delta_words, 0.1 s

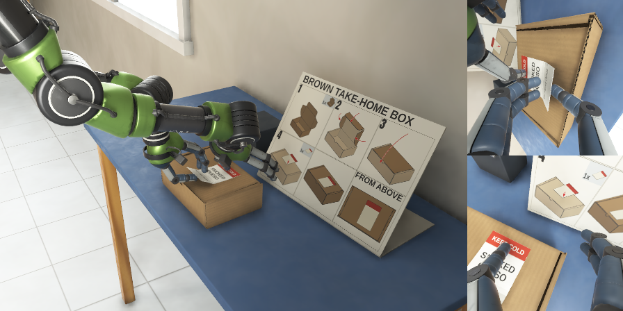R 31 613 1033, 38 79 48, 87 -13 -47, 111, tips 0 -65 145, 12 63 147, -12 64 147. L -96 611 1021, 56 74 36, -63 67 -40, 13, tips 0 15 146, 12 -15 147, -12 -15 146. Base. Camera 1528, -1 49 87, 100 1 0

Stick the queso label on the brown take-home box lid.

R left 1 down 5 tipnear 1 tipright 1 open 1t500500500i500500500m500500500 L left 2 down 1 near 1 open 1t500501500i500500500m500500500 B500500500
